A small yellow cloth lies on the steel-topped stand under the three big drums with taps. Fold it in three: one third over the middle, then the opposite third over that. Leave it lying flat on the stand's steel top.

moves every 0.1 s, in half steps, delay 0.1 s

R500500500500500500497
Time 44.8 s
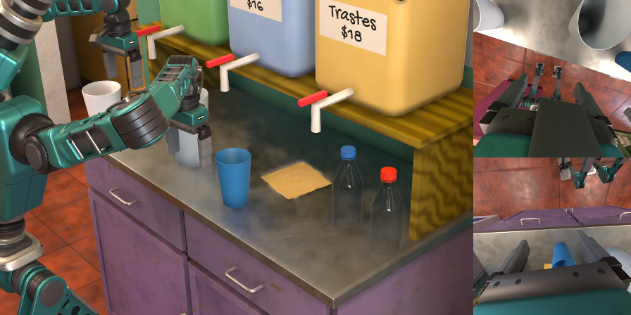C528 R461710651500600500428500570094e446652579 L416694731500600500572500430094e349651757

R504502496500496498500
R510504492500492496493
R518506484498484494500
R529510475498474490497
R537514471498466486500
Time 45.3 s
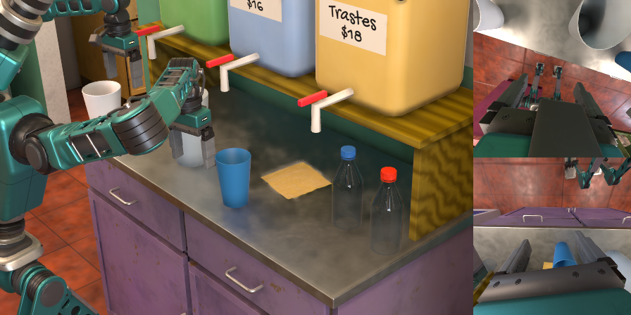C528 R465712648505600500420504560084e446657576 L416694732500600500572500430094e349651757

R541516469498462484496
R537516473498460484500
R528516479500460486497e493550476
R524518485500460488500e479506476
R522518488502460488496
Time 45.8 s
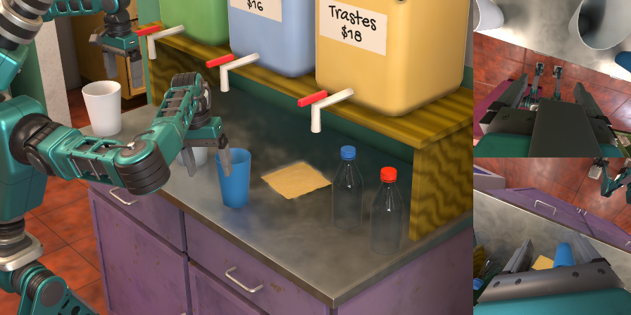C528 R474716641517598504406515529077e446670569 L417694731500600500572500430094e349651757

R520522494504454488500
R520526500504448488497
R524532511506444486500
R526536519508440484497
R529538527506438484500
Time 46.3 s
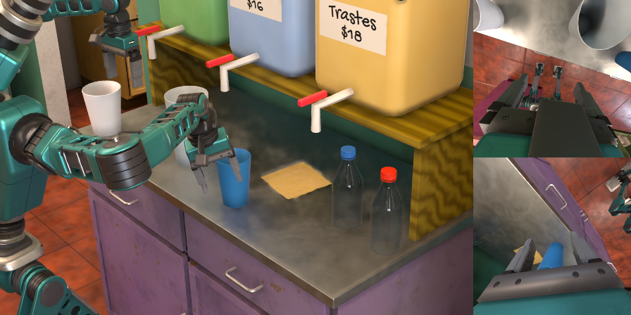C528 R480724642524595519405527483067e439665564 L416694731500600500572500430094e349651757

R535538533504438482496
R543544539502440480500
R551546543500440480497
R561546547499440478500
R569546552495442476496
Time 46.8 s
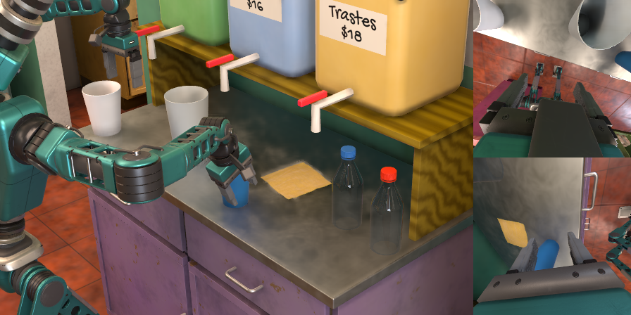C528 R494737654524590537441543432060e447678569 L416694731500600500572500430094e349651757

R575546556489442474500
R579544558485444472497
R581540558483446472500
R579536560479446472500
R571528564473448471500
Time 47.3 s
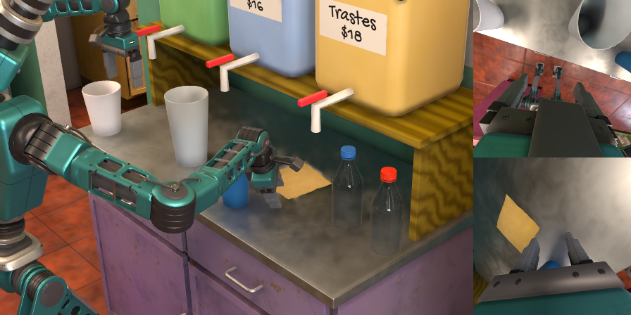C528 R516749670526589537496539408053e459705590 L416694731500600500572500430094e349651757

R561518565471448473500
R543506565469448475500
R521494564469448477500
R505486556472456481500
R493484544478466488500
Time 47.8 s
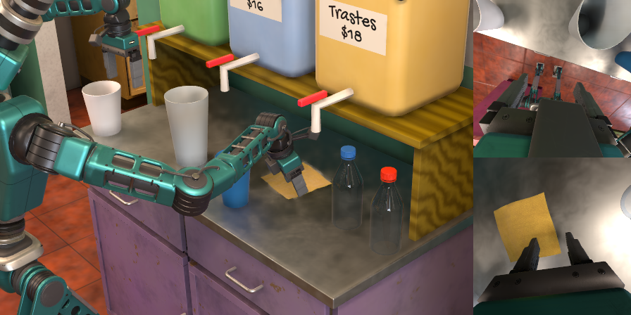C528 R525751687530592525547508412053e464708615 L416694732500600500572500430094e349651757

R491488528486478494500
R494494514492488496500
R496496506496494498500
hold
hold
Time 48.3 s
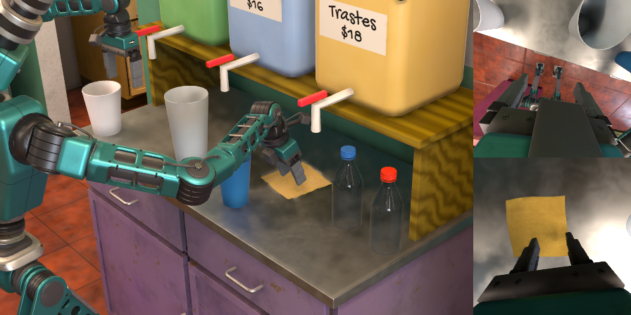C528 R523749691531593521557500418053e465707620 L416694731500600500572500430094e349651757

R500502502
R496508508
R492514514
R492522522
R495528524
R502526518
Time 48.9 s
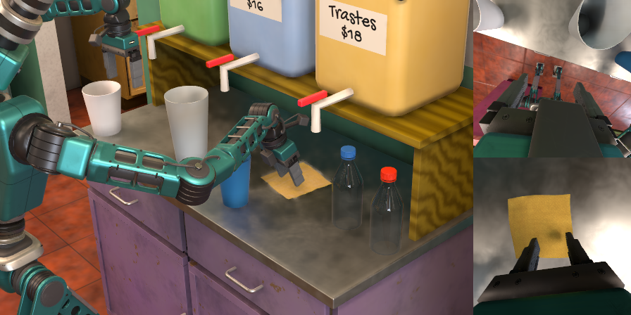C528 R522752695531593521557500418053e465709622 L416694731500600500572500430094e349651757

R506520510
R506518504
R502514502
R500510500
R500510498500500500497
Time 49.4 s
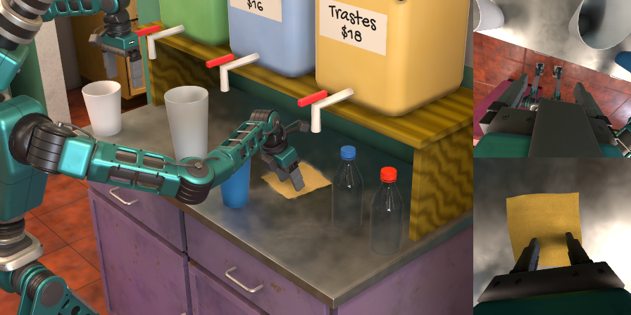C528 R523757697531593521557500418053e464710626 L416694731500600500572500430094e349651757

hold
R500512500500500500490
hold
R500512498500500502509
hold
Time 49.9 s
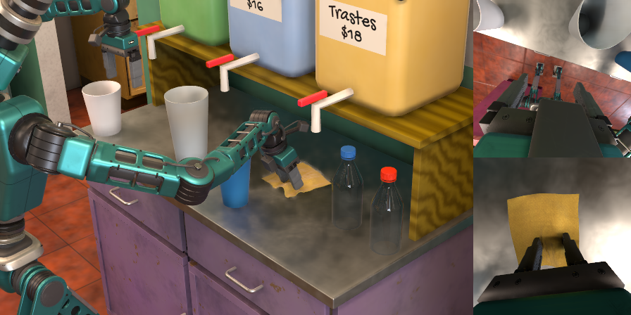C528 R523757698531592522557500418042e464711625 L416694731500600500572500430094e349651757

hold
hold
hold
R502508492
R506506486498502500500
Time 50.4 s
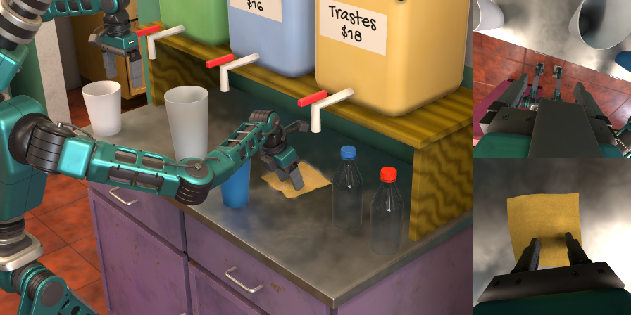C528 R523757697531592522558500418051e464711625 L416694731500600500572500430094e349651757

R513506474
R517506462500502502500
R519504450500504502500
R517504446
R511504446500504500500
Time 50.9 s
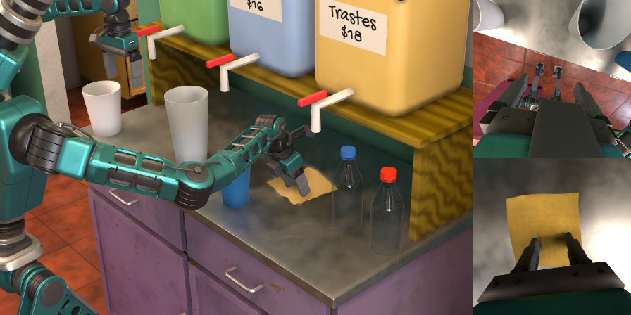C528 R526757689531593521556500417051e464710620 L416694731500600500572500430094e349651757

R503504448
R493504448498504500500e497490448
R487504448498504502500
R481504450500504502500
R475504451
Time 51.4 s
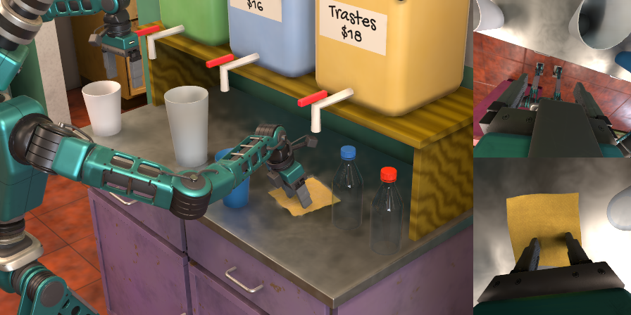C528 R525757674532592520552500415052e463708604 L416694731500600500572500430094e349651757

R471504453500502500500
R471504455500504502500
R471506455498504502500
R471504455
R473504453500502502500
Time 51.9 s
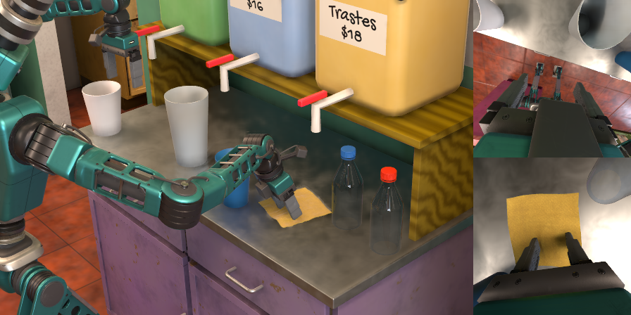C528 R517757662533592519550500414052e459703589 L416694731500600500572500430094e349651757

R477504449500504502500
R485504450
R493504450498502500500
R501504448500504502500
R507504446500504502500
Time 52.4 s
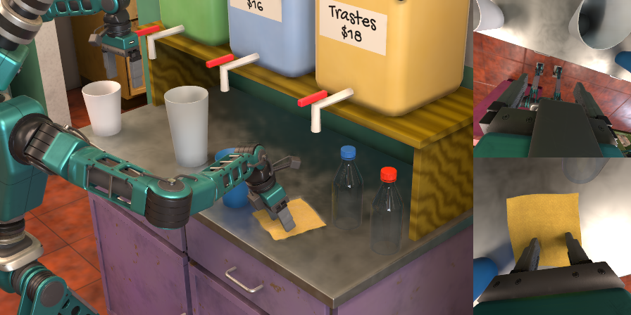C528 R514757648533592519548500412051e454695578 L416694731500600500572500430094e349651757

R515504446498504500500
R521504452
R523504457500502502500
R521502462500502502497
R511492476500502500496
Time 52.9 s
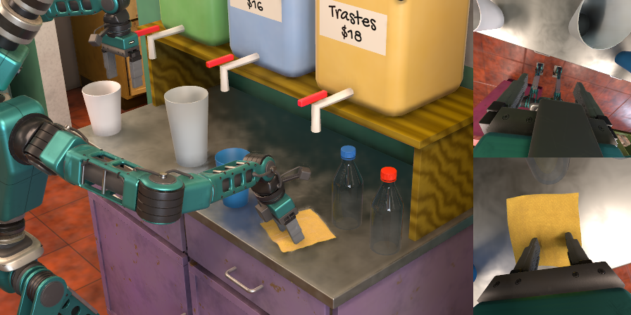C528 R519757637533593518546500411051e452690575 L416694731500600500572500430094e349651757

R498478492500504496490
R482470500504508486500
R470470501508510478488
R458472501511512476500
R456476503511514476491
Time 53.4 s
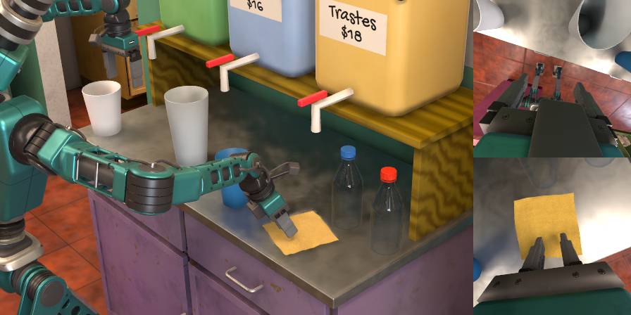C528 R515751635545587519540499408029e448682570 L416694731500600500572500430094e349651757

R462482503510510478500
R472488503508508484500
R486494502
hold
R500500500500500500500
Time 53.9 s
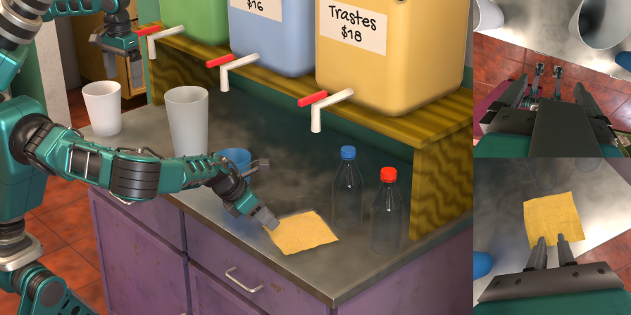C528 R507747636559578520533500405024e443673566 L416694731500600500572500430094e349651757

hold
hold
R508504514
R515508532498500500496
R523512553
R528514567496500498496
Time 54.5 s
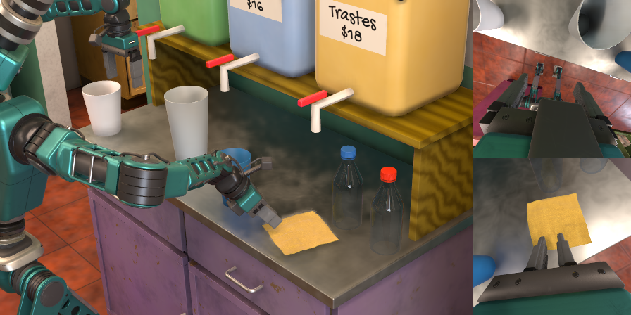C528 R509748641559578520533499405020e446677568 L416694731500600500572500430094e349651757

R532518573
R532520569498500498500
R529520547498500498500
R523522525
R514522510
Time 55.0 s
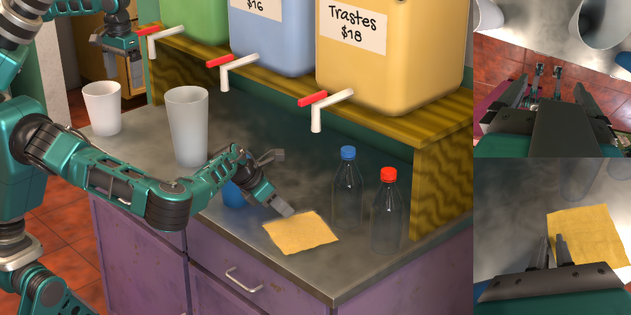C528 R518753657560578518532497405019e455698580 L416694731500600500572500430094e349651757

R506518502
R500514500
R500510500500500500494
R500510498
R500508496500500502491
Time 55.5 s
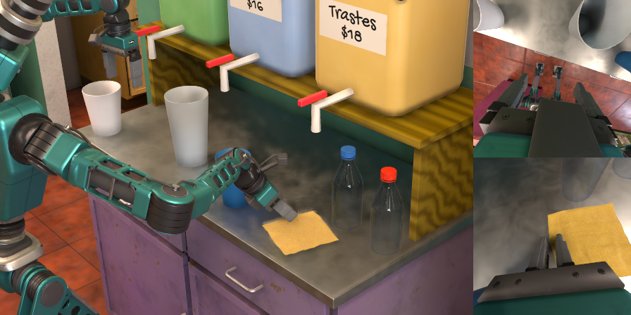C528 R519756658561578518532496405014e456701582 L416693731500600500572500430094e349651757

R500510494502500502500
R500510494502500502495
R500510492500500502495
R502510492500500502500
R500510492
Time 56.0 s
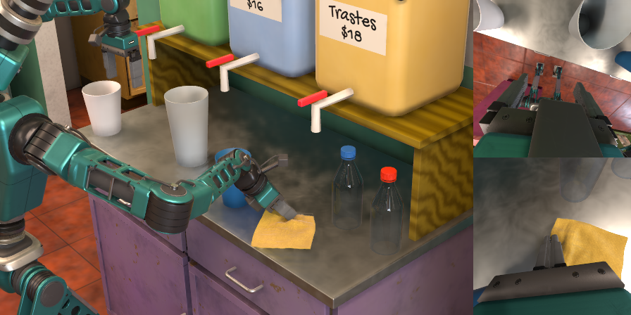C528 R520756657560577519533498406002e455700581 L416694731500600500572500430094e349651757

R500510494
hold
hold
R500506498500494504500
R498504498500486504500
R498500500502476502500
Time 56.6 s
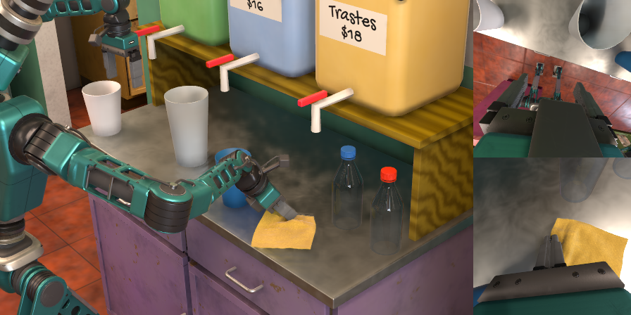C528 R520756657559578522536499407002e455699581 L416694731500600500572500430094e349651757

R498496500502470502500
R498496500500466502500
R496498500500464500500
R496500498500464500500
R498498498500466500500
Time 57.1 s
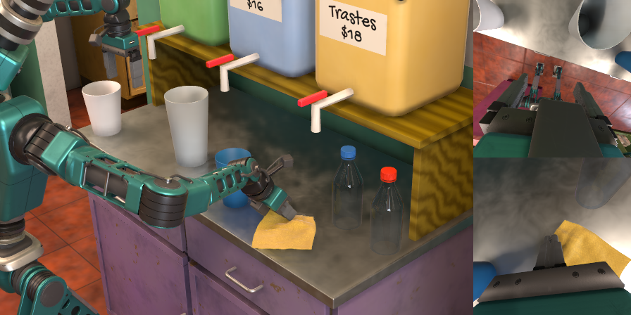C528 R519756657549578539562500422002e453694576 L416694731500600500572500430094e349651757

R500498500500474500500
R498500500500482500500
R498500500500490500500
R500500500
hold
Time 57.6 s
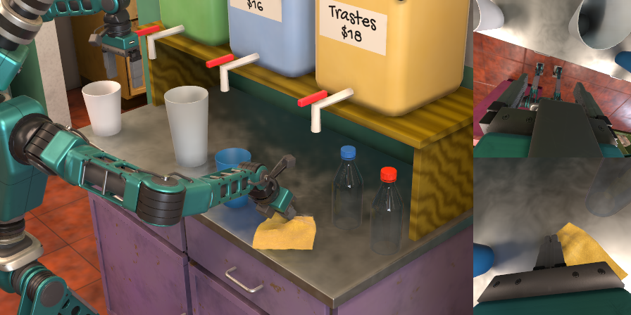C528 R519755657541578547576500434002e452692575 L416694731500600500572500430094e349651757

hold
R500500500500506500500
R500500500500514500500
R500500500500522500500
R502500500500530500500
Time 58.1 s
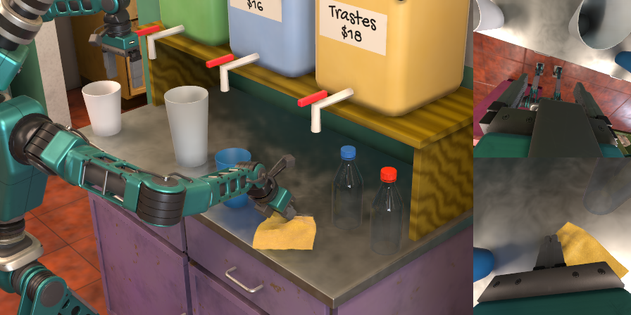C528 R519755656545578543569500427002e453692575 L416694731500600500572500430094e349651757

R502500500500534500500
R502498500500534500500
R500498500500532500500
R500500498500532500508
R500500498500530500500
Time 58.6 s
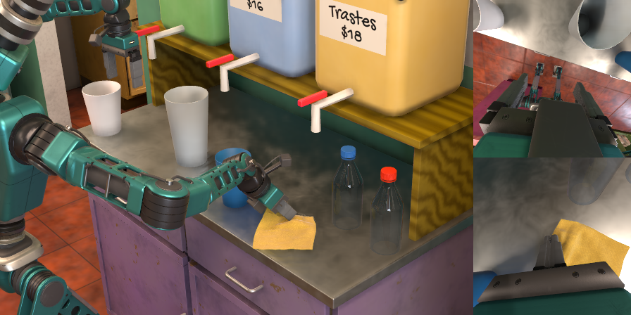C528 R519755656556578526543500410002e454697578 L416694731500600500572500430094e349651757

R500498500500528500518
R500494500500526500500e508508514
R498488498500524500509
R490480496500520500500
R484474490500514500510
